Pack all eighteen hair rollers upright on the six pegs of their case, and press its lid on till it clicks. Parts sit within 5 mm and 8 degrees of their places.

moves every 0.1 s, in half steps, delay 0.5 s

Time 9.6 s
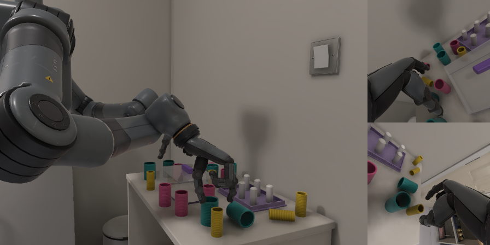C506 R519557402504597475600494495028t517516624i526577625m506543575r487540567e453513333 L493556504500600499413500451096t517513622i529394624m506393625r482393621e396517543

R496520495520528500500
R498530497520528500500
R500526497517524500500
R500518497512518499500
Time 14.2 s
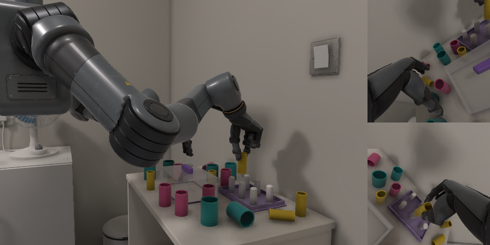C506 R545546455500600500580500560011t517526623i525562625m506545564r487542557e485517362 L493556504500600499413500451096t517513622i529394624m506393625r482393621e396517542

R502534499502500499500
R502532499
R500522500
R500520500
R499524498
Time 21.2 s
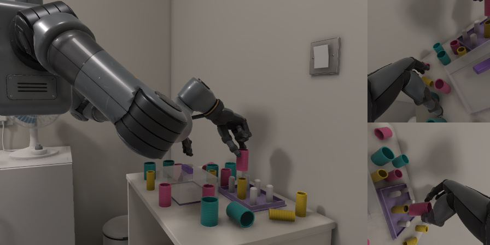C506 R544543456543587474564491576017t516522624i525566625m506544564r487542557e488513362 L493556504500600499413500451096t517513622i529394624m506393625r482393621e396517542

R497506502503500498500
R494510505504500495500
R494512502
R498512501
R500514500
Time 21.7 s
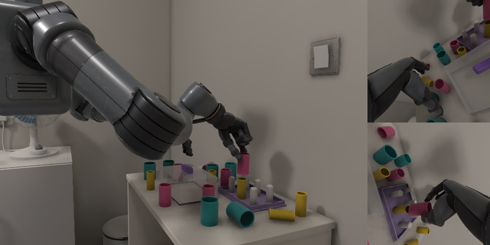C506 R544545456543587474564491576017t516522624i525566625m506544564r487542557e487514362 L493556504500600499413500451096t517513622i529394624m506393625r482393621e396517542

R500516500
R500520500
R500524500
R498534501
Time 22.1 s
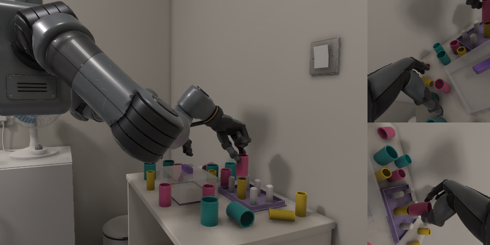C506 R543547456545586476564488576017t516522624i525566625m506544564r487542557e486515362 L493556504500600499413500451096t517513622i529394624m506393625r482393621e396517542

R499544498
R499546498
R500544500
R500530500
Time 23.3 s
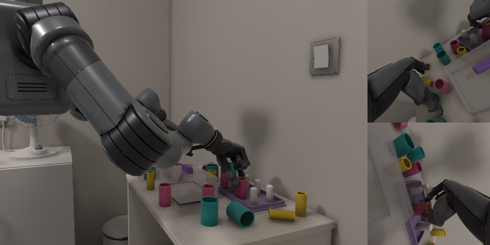C506 R543564456545586476564488576017t517522624i525566625m506545563r486543556e482520363 L493556504500600499413500451096t517513622i529394624m506393625r482393621e396517542

Rt500499500i500501500
Rt500498500i500502500
R500498500t500497500i500502500
R500492500t501495500i501507500m500499502r500499502e506492498
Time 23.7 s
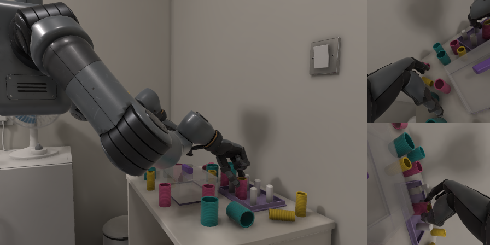C506 R543564456545586476564488576017t517522624i525566625m506545563r486543556e482520363 L493556504500600499413500451096t517513622i529394624m506393625r482393621e396517542

R500482500t500493500i501510500m500499505r500499505
R500476497500498500500t500496500i501508500m500500506r500499505
R509472476499492498500m500500506r500499505
R520472450499488496500i500501500m500500506r500499505
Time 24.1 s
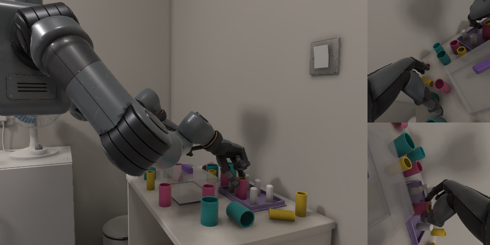C506 R543564456545586476564488576021t517520624i525569625m506545563r486543556e482520363 L493556504500600499413500451096t517513622i529394624m506393625r482393621e396517542

R528490427499484496500m500499505r500499505
R533506413498482497500m500500503
R533514411498482497500
R534518412499482496500m500500501e478444437
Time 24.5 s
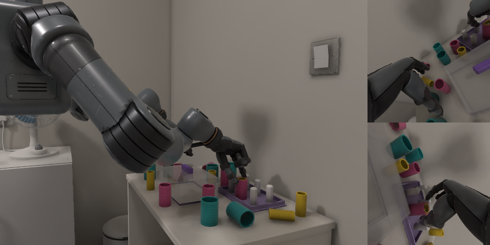C506 R544560456545586476562488577031t517514624i526578625m506544569r487542561e483517360 L493556504500600499413500451096t517513622i529394624m506393625r482393621e396517542

R530528420499484496500e477458452
R524534432499486496500e477478469
R515534456498488497500
R508528481499492498500
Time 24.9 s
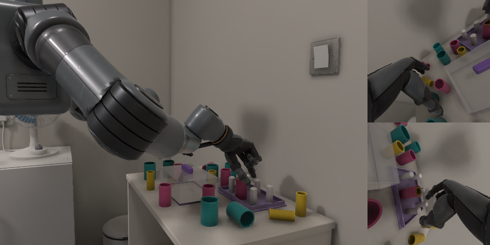C506 R550559440550584481552488584031t517514624i526579625m506544574r487540566e479506344 L493556503500600499413500451096t517513622i529394624m506393625r482393621e396517542

R502516496
hold
hold
hold
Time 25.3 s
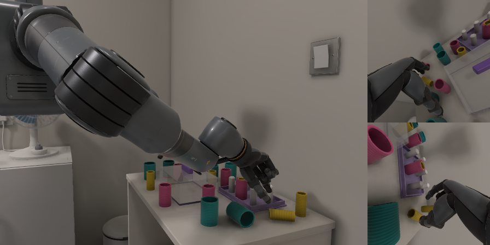C506 R556565424555582487541487590031t517514624i526579625m506544575r487540566e475500337 L493556503500600499413500451096t517513622i529394624m506393625r482393621e396517543

hold
R501512502t500505500i500495500
R501524502500498500500
R501526502t500505500i500494500
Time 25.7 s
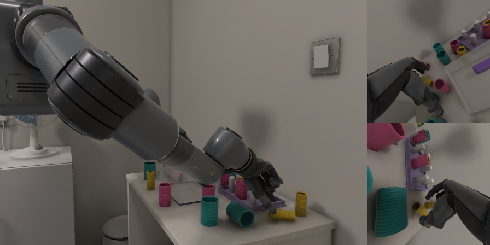C506 R557568423556582488539487591031t517514624i526579625m506544575r487540566e474501337 L493556504500600499413500451096t517513622i529394624m506393625r482393621e396517542

R500524500t500504500i500494500
R500518500t500504500i500494500
R500510500t500504500i500494500
R500504500t500504500i500494500
Rt500504500i500494500
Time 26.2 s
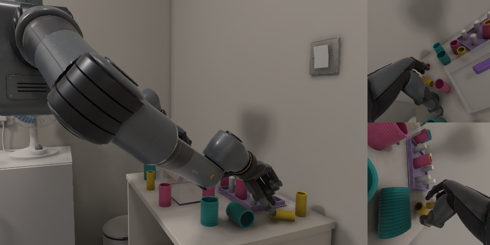C506 R557571423556582488538487591025t517518624i526574625m506544575r487540566e474504338 L493556504500600499413500451096t517513622i529394623m506393625r482393621e396517542

Rt500504500i500494500
Rt500501500i500498500
Rt500504499i499495498m500500499
Rt501508498i500491497m500500497r500500497
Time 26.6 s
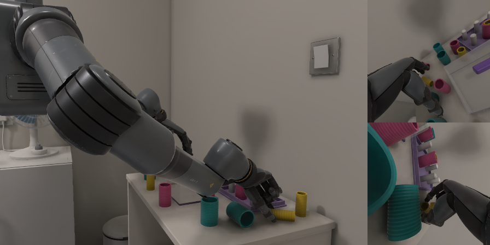C506 R557574423556582488538487591017t517522624i525567625m506544575r487540566e473507339 L493556504500600499413500451096t517513622i529394624m506393625r482393621e396517542

R500498500t501511497i499489496
R500494500i499490497m500500497r500500497
R500486500t502511498i499489497m500500497r500500497
R502478499503504500500m500500497r500500497
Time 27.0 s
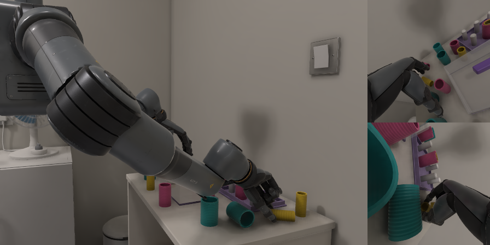C506 R557574423556582488538487591013t517524624i525563625m506544575r487540566e473507339 L493556504500600499413500451096t517513622i529394624m506393625r482393621e396517542

R502474499511510504500m500500497r500500497
R501476502518516511500
R504476505522522513500m500500497r500501497
R505476506525524514500
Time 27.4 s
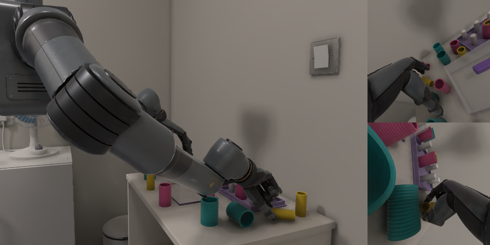C506 R557573423556582488538487591011t516525623i525562625m506544571r487541563e473506339 L493556504500600499413500451096t517513622i529394624m506393625r482393621e396517542

R504478509525522514500i499489496m500500497r500501498
R506478511525524514500
R506478511525524514500m500501498r500501499
R506480511525524514500
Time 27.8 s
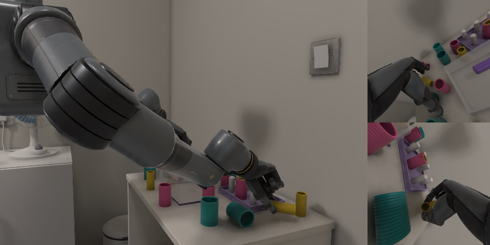C506 R558568423549587492550479584011t516525623i525562625m506544567r487541559e472505338 L493556503500600499413500451096t517513622i529394624m506393625r482393621e396517542

R504482512525524514500
R504482512525524514500e496516508
R504482512524522512500e496516508
R505480514525522514500e492522513
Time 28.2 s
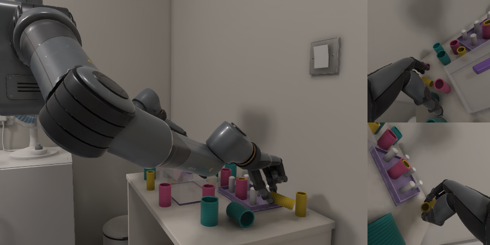C506 R558563426538592502566471569012t516525623i525562625m506544564r487542557e470508338 L493556504500600499413500451096t517513622i529394624m506393625r482393621e396517542

R504482512525524514500e491524514
R504482512525524514500e492524516
R504484512525524514500
R502484513525524514500
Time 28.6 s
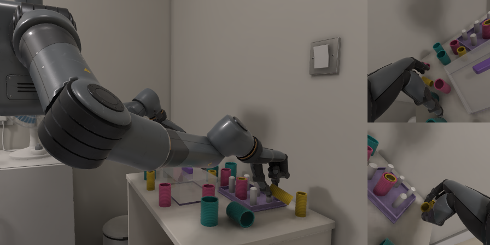C506 R559559429530594514580467550012t516525623i525562625m506545564r486543557e469512340 L493556503500600499413500451096t517513622i529394624m506393625r482393621e396517543

R502482513525524514500
R502482513524522512500
R504484515525522514500
R504484515524524515500
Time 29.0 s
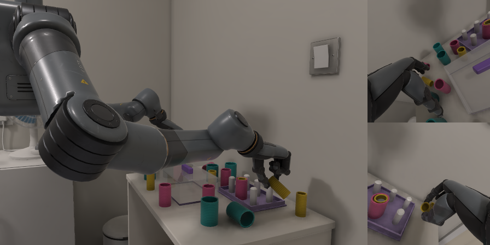C506 R560555432523593528591469528012t516525623i525562625m506545564r486543557e467517344 L493556504500600499413500451096t517513622i529394624m506393625r482393621e396517543

R502484513524524515500
R502484513525524514500
R501486514525524514500
R502486516525524514500e494520529
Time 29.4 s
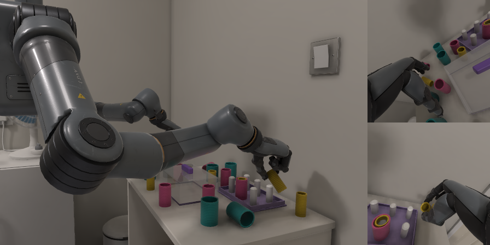C506 R560551436519589542597476506012t516525623i525562625m506545564r486543557e465524349 L493556504500600499413500451096t517513622i529394624m506393625r482393621e396517542

R502486516525524514500
R502486516525524514500
R502490519525522514500
R501494522525522514500t504511498
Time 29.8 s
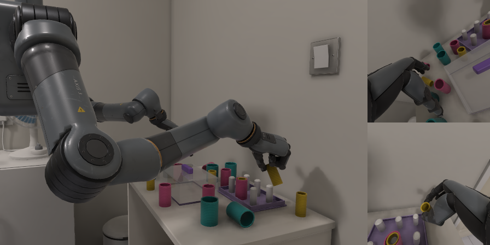C506 R561548439518582555598488484012t516525623i525562625m506545564r486543557e463529355 L493556504500600499413500451096t517513622i529394624m506393625r482393621e396517542

R500502517522522513500
R500512513518520511500
R499516506513514508500
R500514503508508504500
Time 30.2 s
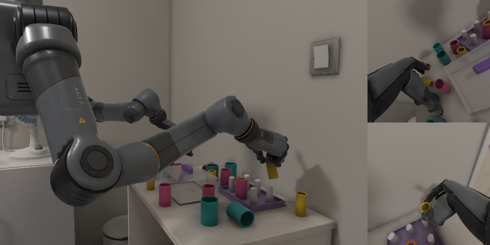C506 R561545443521572566594504466012t516525623i525562625m506545564r486543557e461534363 L493556504500600499413500451096t517513622i529394624m506393625r482393621e396517542

R500508500
hold
R500500500500500500500
hold
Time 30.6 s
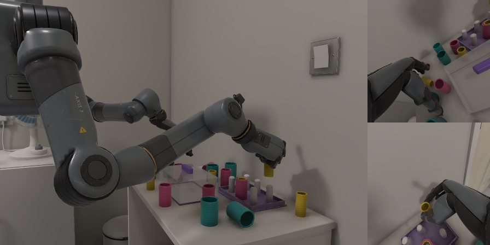C506 R561546446525564573587518455012t518525624i525562625m506545564r486543557e458538370 L493556504500600499413500451096t517513622i529394624m506393625r482393621e396517542

Rt501512498i499490497
hold
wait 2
R503510498506500498500
R508520497512500496500
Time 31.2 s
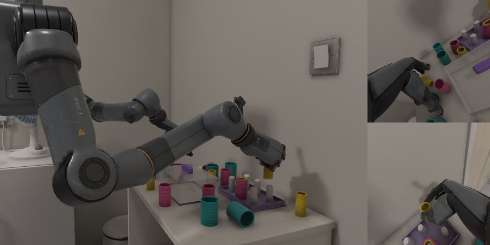C506 R562547446526563573587519454012t518524624i525562625m506545564r486543557e457538371 L493556504500600499413500451096t517513622i529394624m506393625r482393621e396517542

R505520496510500497500
R502514499
R500514500
R498516501
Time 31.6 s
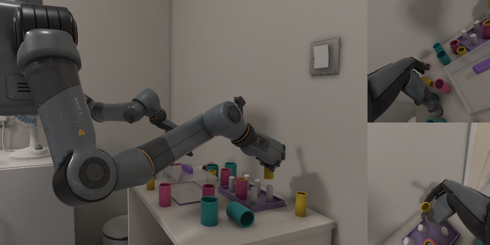C506 R562547446526562574587519454012t517525624i525562625m506545564r486543557e457538371 L493556504500600499413500451096t517513622i529394624m506393625r482393621e396517542

R498520501
R500524500
R499534498e493502498
R499544498e492502499
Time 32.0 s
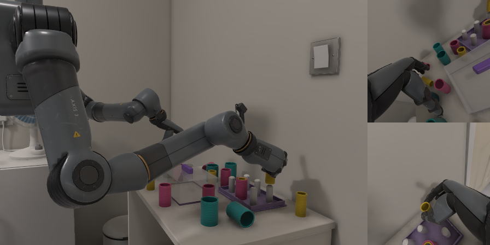C506 R563551446527558577587520455012t517525624i525562625m506545564r486543557e455539371 L493556503500600499413500451096t517513622i529394624m506393625r482393621e396517542

R500544500
R498536501
R498520501
hold
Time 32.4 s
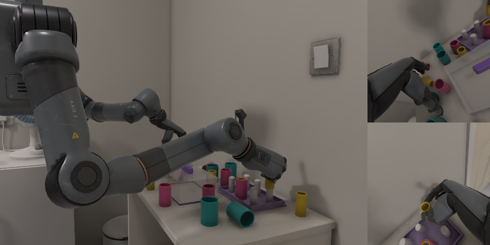C506 R563556446527558577587520455012t517525624i525562625m506545564r486543557e453540371 L493556504500600499413500451096t517513622i529394624m506393625r482393621e396517542

hold
hold
Rt501506499i499494499
R500500500t500501500i500499500
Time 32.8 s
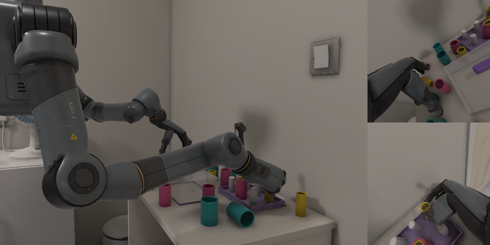C506 R563565446527558577587520455012t517525624i525562625m506545564r486543557e452540373 L493556504500600499413500451096t517513622i529394624m506393625r482393621e396517542

Rt500499500i500501500
Rt500498500i500501500
R500498500t500498500i500502500
R500494500t500497500i500503500
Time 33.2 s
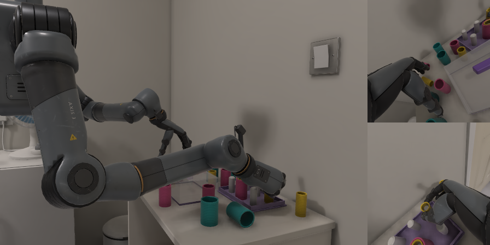C506 R563565446527558577587520455012t517525624i525562625m506545564r486543557e452540373 L493556504500600499413500451096t517513622i529394624m506393625r482393621e396517542

R500484500t500493499i501510499m500499504r500499504
R499474496499498498500t500489499i501514499m500499507r500498506
R492468483496488498500t501485500i502516500m500499507r500498507
R482470469494476499500i501513500m500500506r500499505
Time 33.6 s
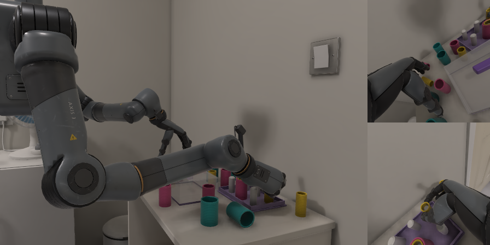C506 R563565446527558577587520455015t516523624i525564626m506545564r486543557e452540373 L493556504500600499413500451096t517513622i529394624m506393625r482393621e396517542

R473480453494468499500t500494500m500500504r500500504
R465492443495466496500e501446394
R461498441495466496500m500500502
R461500441493466498500
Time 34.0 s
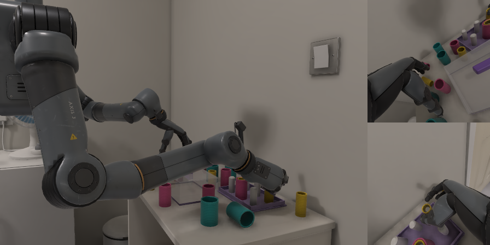C506 R562561445526558577588519456029t516514623i526576625m506544569r487541561e453539369 L493556504500600499413500451096t517513622i529394624m506393625r482393621e396517542

R461500441493466498500
R461502441492466496500
R461504441492464496500
R464510445493464498500
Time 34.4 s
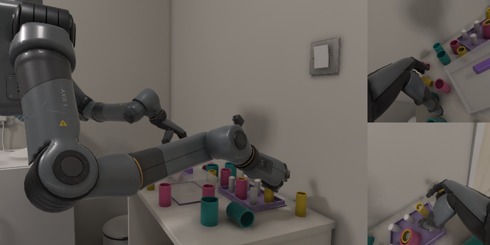C506 R555558435509562578596516477042t517506624i527586625m506543574r487540566e453528348 L493556503500600499413500451096t517513622i529394624m506393625r482393621e396517543

R467518452494468499500
R475526459494472499500
R485524474494480499500
R493518490497486500500
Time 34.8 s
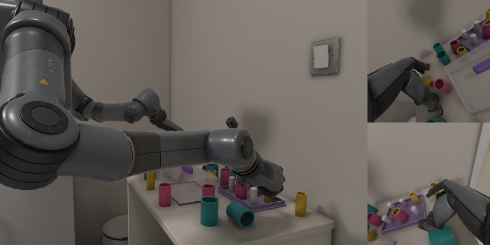C506 R546559423490566574599512502043t517506623i527586625m506543575r487541566e456507330 L493556503500600499413500451096t517513622i529394624m506393625r482393621e396517543

R496512498
R498504501
hold
hold
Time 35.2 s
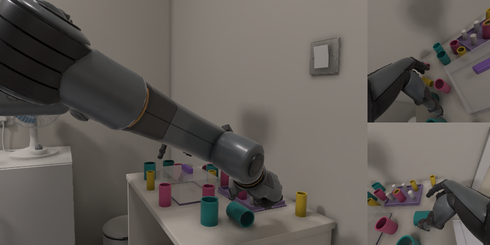C506 R539563412475570567596511524043t517506623i527586625m506543575r487541566e463488325 L493556504500600499413500451096t517513622i529394624m506393625r482393621e396517543

hold
R498514501500496500500t500504500i499495500
R498530504500494500500
R500534503t500504500i499495500
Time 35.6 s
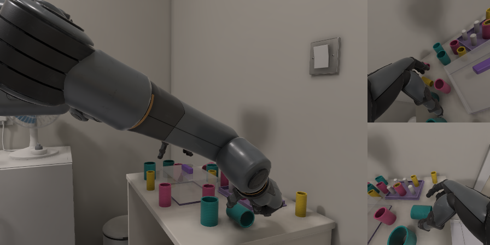C506 R538565412472570566595511528043t517506623i527586625m506543575r487541566e462491326 L493556504500600499413500451096t517513622i529394624m506393625r482393621e396517543

R500530500t500503500i499495500
R497522500t500503500i499495500
R498514501t500503500i499495500
R500506500t500503500i499495500
Rt500504500i499495500
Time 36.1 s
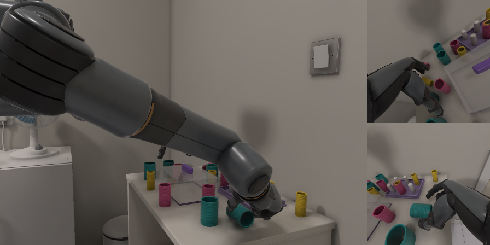C506 R538569412470570565595512531037t517509623i527582625m506543575r487541566e462496327 L493556503500600499413500451096t517513622i529394624m506393625r482393621e396517543

Rt500504500i499495500
Rt500504500i499494500
Rt500501500i500498500
Rt501504500i500495499m500500499
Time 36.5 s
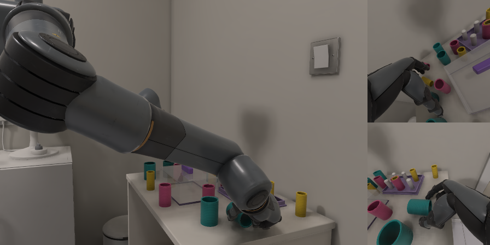C506 R538574412471570565595511530031t517512623i526576625m506543575r487541566e462499328 L493556503500600499413500451096t517513622i529394624m506393625r482393621e396517543

R500498500t501509499i500492498m500500497r500500497
R500494500t501511498i499490497
R502484499497500500500t501511499m500500497r500500497
R501476502496498498500t501512499i499489498m500500497r500500497
